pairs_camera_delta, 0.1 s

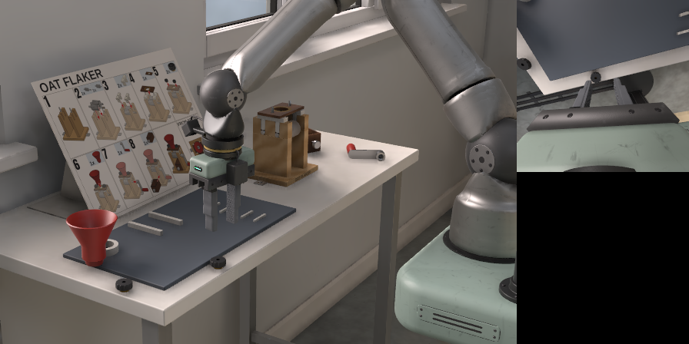R -63 82 1478, -3 94 34, 68 -23 69, 40. Camera 647, 1 -94 -33

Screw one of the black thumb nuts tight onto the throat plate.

position x=-6 y=+22 z=-12 rotation rx=-0.5 ry=+0.2 rz=-0.5
